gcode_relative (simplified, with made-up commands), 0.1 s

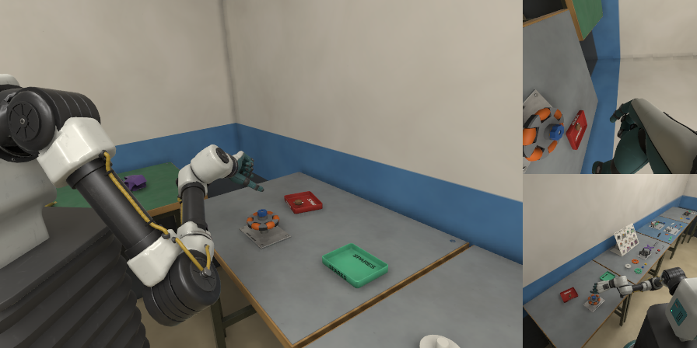R 444 -369 189, 51 -57 -64, 82 54 17, 48, tips 14 4 124, 15 89 125, 6 44 74, -10 40 66, -22 39 59. Base. Camera -394 -622 526, 91 25 -34, 23 -97 -9

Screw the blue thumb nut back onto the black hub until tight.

M2
